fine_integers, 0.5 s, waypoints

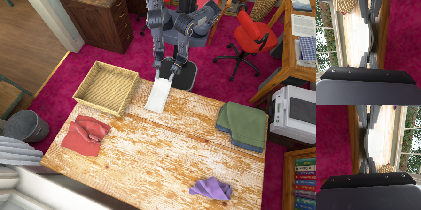R 484 -50 809, 84 20 -50, 49 8 87, 5. L 485 50 810, 85 -19 -50, -49 8 -87, 6. Base. Camera 1133 221 1837, -38 -17 -91, -33 94 -4
48375,-5003,80865,14554,17721,10578,470,48464,4960,80972,-14548,17641,-10497,645,0,0,0

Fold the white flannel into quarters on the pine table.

48198,-5035,87212,16466,19320,9015,115,48182,4995,87275,-16395,19322,-8960,729,-9,-5,0
